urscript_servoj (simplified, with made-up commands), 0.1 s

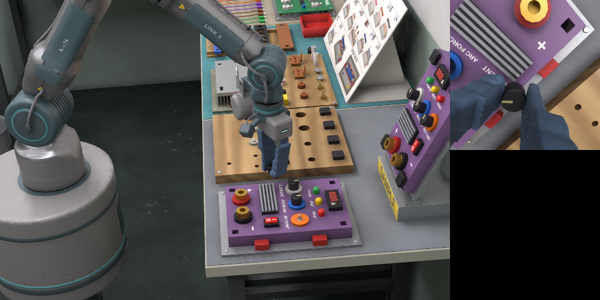R joints 29 27 105 2 49 -41, 488 -248 886, 0 4 -100, -18 98 4, 22. Torso joints 87. Base. Camera 1 -1546 1827, 24 81 -54, 94 -33 -7
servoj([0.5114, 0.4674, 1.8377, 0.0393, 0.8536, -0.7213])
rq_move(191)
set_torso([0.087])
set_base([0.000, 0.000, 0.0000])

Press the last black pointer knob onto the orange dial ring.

servoj([0.5921, 0.5255, 1.7333, 0.0110, 0.9100, -1.1025])
rq_move(219)
set_base([0.000, 0.000, -0.0002])
